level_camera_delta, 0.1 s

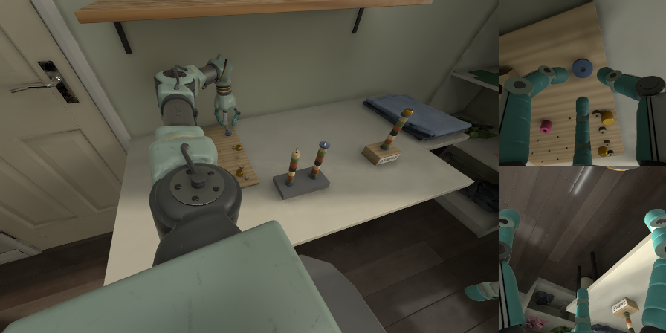R 408 323 49, 0 100 0, -38 0 92, 142, tips 0 -82 147, 71 41 147, -71 41 147. L -102 487 735, 0 100 0, 85 0 52, 39, tips 0 28 147, 24 -14 147, -24 -14 147. Base. Head 67 46. Camera 549, 0 72 69, 100 0 0

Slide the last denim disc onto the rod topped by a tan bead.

R500500500 L500505500500500500501t500500500i500500500m499500500 B500500500 E499500
